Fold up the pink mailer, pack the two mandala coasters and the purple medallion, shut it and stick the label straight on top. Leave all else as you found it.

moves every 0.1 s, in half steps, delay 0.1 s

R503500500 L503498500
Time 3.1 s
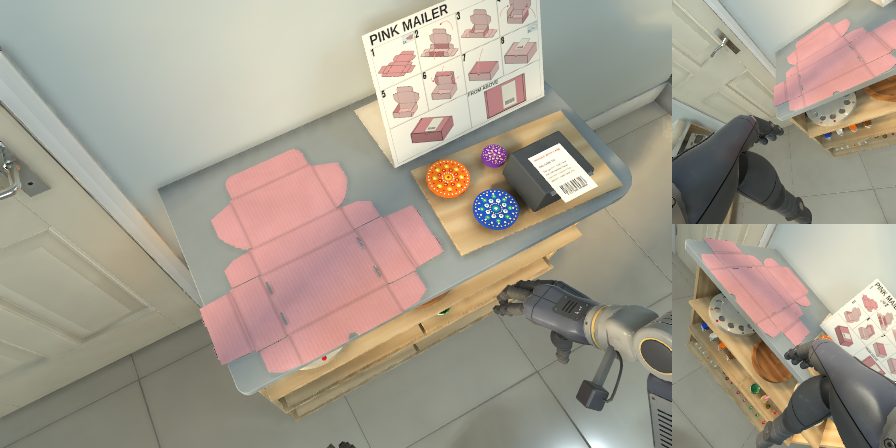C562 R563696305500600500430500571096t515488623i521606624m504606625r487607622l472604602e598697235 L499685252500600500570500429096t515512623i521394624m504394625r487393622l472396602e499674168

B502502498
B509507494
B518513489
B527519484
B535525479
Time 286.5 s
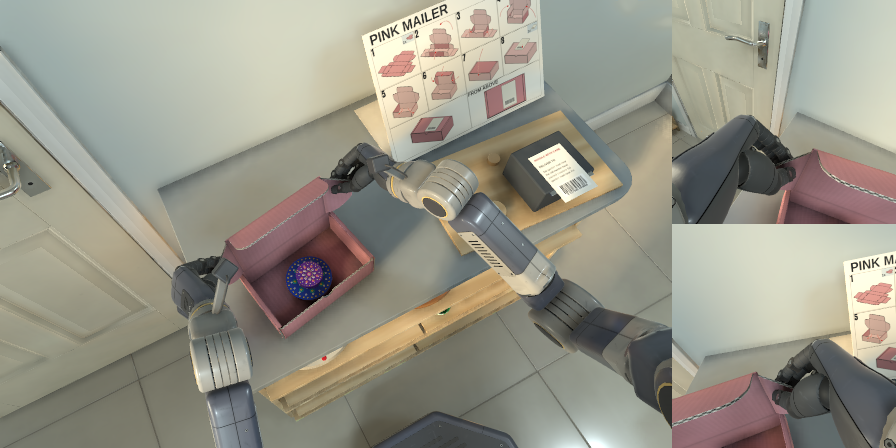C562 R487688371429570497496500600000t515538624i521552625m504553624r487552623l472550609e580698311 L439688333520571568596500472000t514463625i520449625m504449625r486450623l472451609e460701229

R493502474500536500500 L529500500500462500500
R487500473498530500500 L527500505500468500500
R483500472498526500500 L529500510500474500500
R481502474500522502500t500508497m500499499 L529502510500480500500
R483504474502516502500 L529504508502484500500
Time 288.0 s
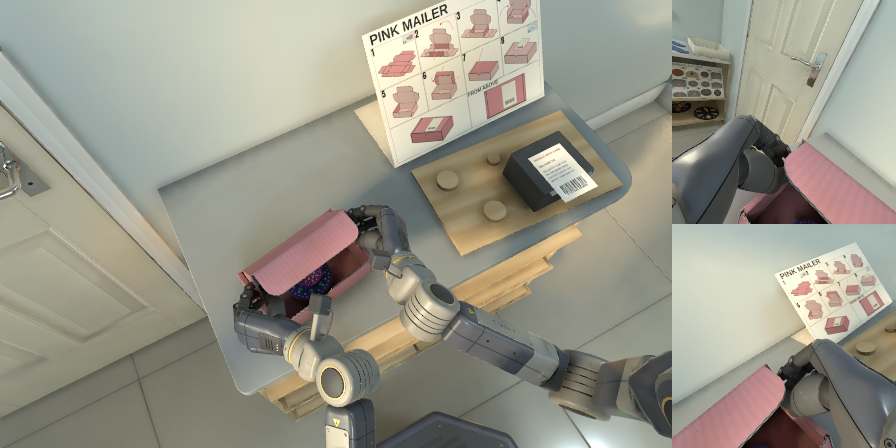C562 R493696354425552541541487590001t516541624i522559627m504554625r488547621l472550609e586709285 L454697324479553582598513516000t516461624i522443627m504448625r488454621l472451609e497711217

R504538482516496513500 L516536489518504514500
R504528489509496506500 L510526492509506508500
R501516496504498503500 L503514496504504503500
R498510498 L502508498
hold
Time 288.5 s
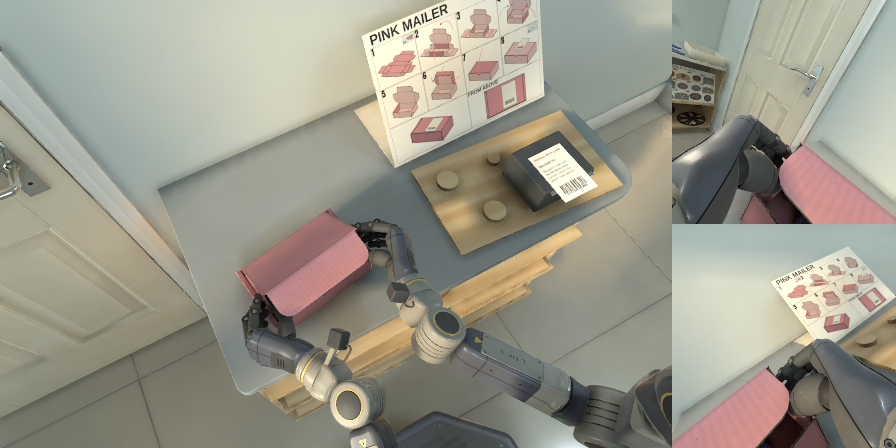C562 R495703352420539546541480589001t515539625i522558627m504553624r488548621l472550609e592711272 L455703321476540589596520518000t515462624i522444627m504449625r488454621l472451609e520706209

hold
hold
R500500498500500500500 Lt499491497i498513496m500501499
Rt500507498
hold
hold
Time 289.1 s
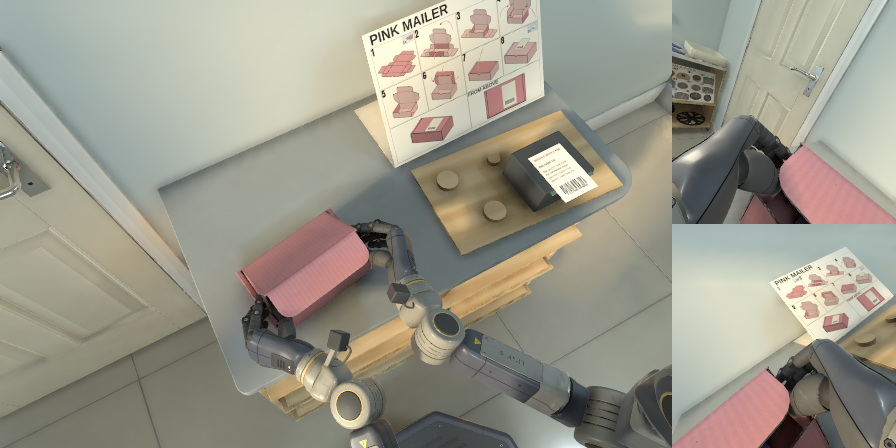C562 R495703352420539547542480588001t515538625i522557627m504553624r488548621l472550609e592711272 L455703321475539589596520518000t515462624i521445627m504449624r488454621l472451609e520706209

R500498498500500500500
hold
Rt500507497i498488495
hold
R500500498t500505498i499492497
R500500498t500502500i501499500
Rt500500501i501502501m500501500r500501500l500501500
Rt500498500i501503500m500503500r500503500l500503500
Rt500497500i500503500m500504500r500504500l500504500
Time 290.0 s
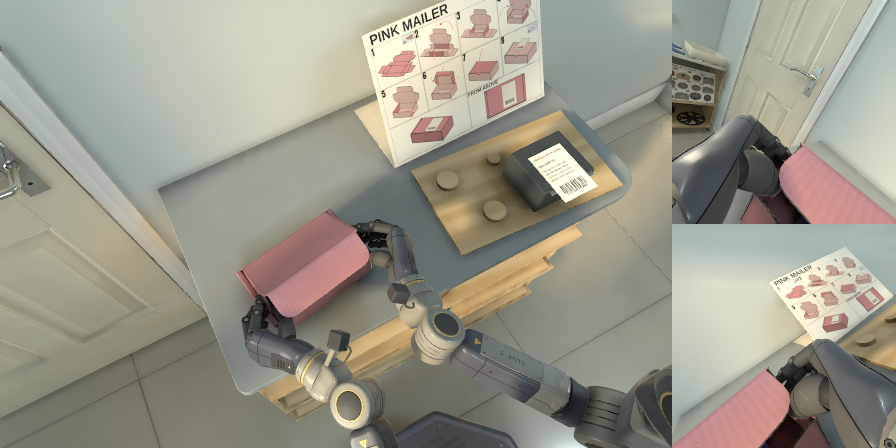C562 R495703352420539547542480588003t515537625i521558627m504553624r488548621l472550609e592711272 L455703321475539589596520518000t515462624i521445627m504449624r488454621l472451609e520706209

Rt500495499i500505499m500505500r500506500l500506500
Rt500489500i500512499m500513501r500512500l499515500 Lt498490497m500500501
Rt500482500i500517499m500520501r500522501l499519501
Rt500482500i500516500m500515501r500518501l500521500
Rm500511500r500516501l501514500
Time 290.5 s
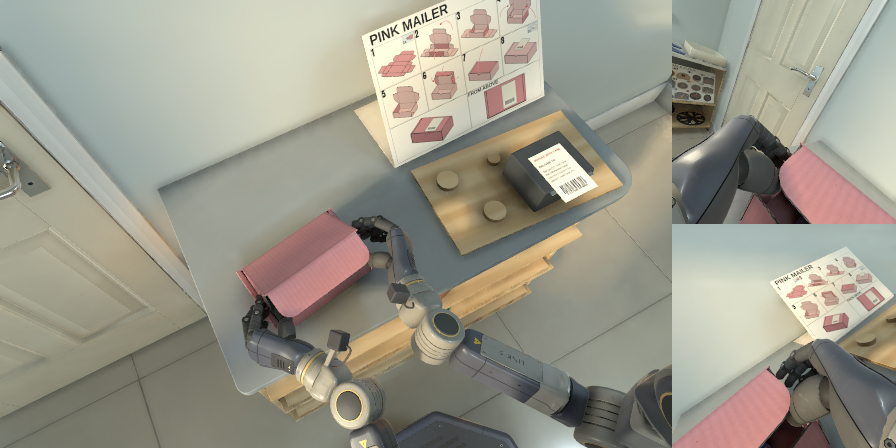C562 R495703352420539547542480589028t515526625i522571626m504568625r488563621l471567610e592711272 L455703321475539589596520518000t515463625i521445627m504449625r488454621l472451609e520706209

Ri499503500r500509500l501509499
Rt500499500
hold
Rm500501500
hold
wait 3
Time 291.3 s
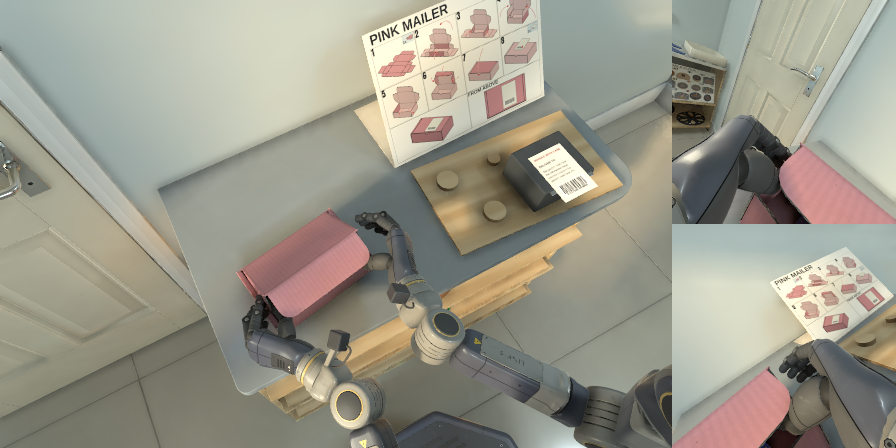C562 R495703352420539547542480588050t515514625i521579626m504579625r488580621l472582609e592711272 L455703321475539589596520518001t515463625i521445627m504449625r488454621l472451609e520706209

R505500493
R518502473500498498500
R536502460497496495500
R560496484484494487500
R573482515476490475500
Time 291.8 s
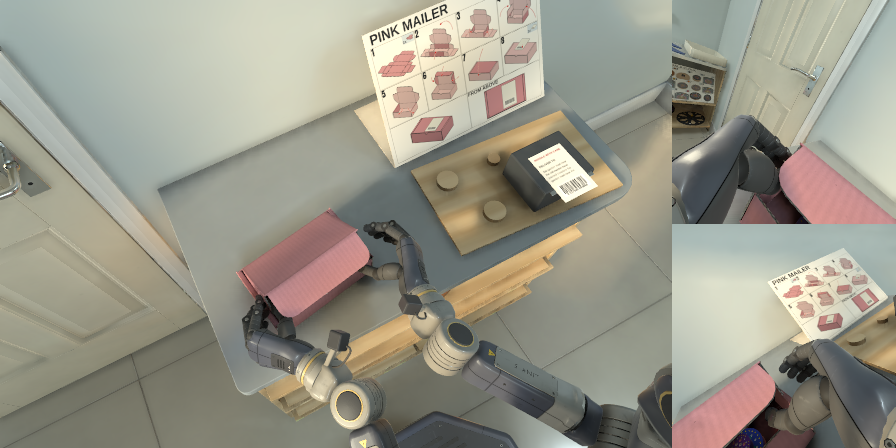C562 R501704346421543544540481590050t515514625i521579626m504579625r488580621l472582609e595710265 L455703321476539589596520518001t515463625i521445627m504449625r488454621l472451609e520706209

R557460532480482465500 Lt499490497m500502499
R532442533488472459500
R502428523497464455500
R478422510504460452500 L502502500
R458434494508458451500
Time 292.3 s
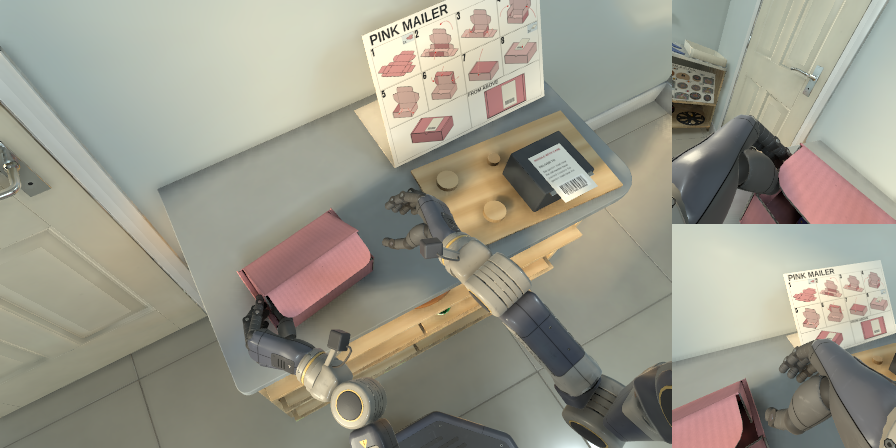C562 R510691353435573521512482598050t515515625i521579626m504579625r488580621l472582609e590711276 L456703321476539589596520518000t515463625i521446627m504450625r488454621l472451609e520706209

R445452477508458451500
R434472464507460453500
R423486456509460453500
R418492451509460453500
R420496451507460455500
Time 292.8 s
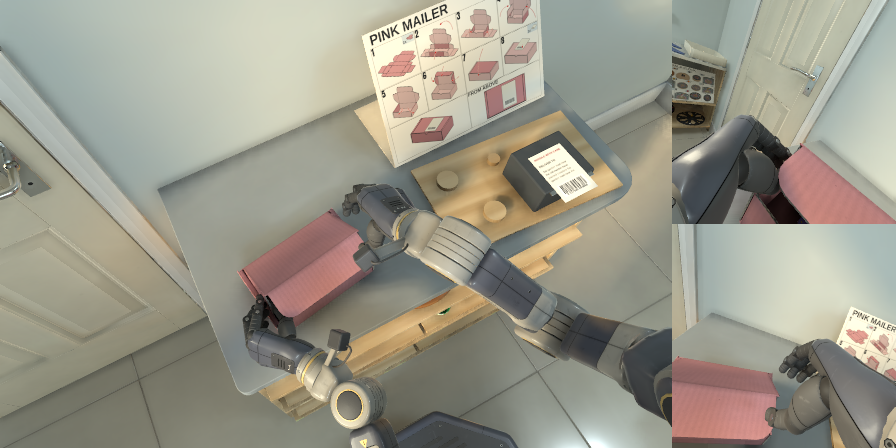C562 R494682345469595509464480591050t515515625i521579626m504579625r488580621l472582609e573699308 L456703321476540589596520518000t515463625i521446627m504450625r488454621l472451609e520706209

R429508455500464459500e435440540
R442524464493470464500 Lt498490497m500500499
R460540478483476472500
R474546487480484480500
R489530494486494489500
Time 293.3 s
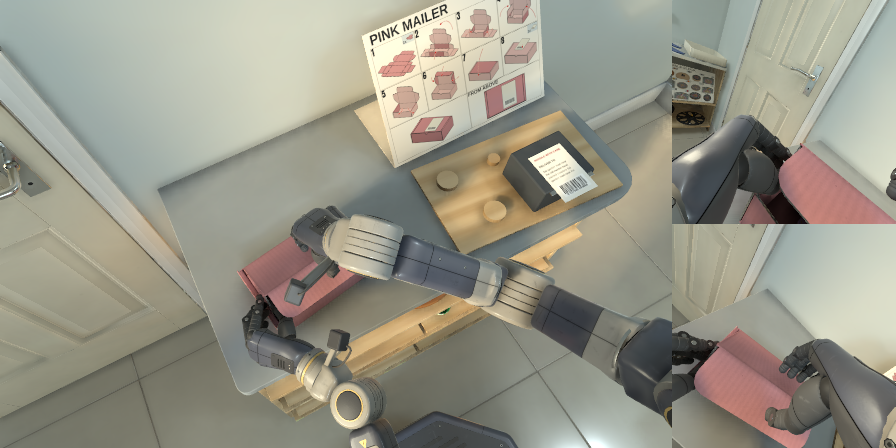C562 R479689335503600498436504577050t515515625i521579626m504579625r488580621l472582609e557685317 L456703321476539589596520517000t515463625i520446627m504450624r488454621l472451609e520705209

hold
R502500498500500502500
hold
Lt499492497i500508497m500501500
Lt500497499i500503499m500501500
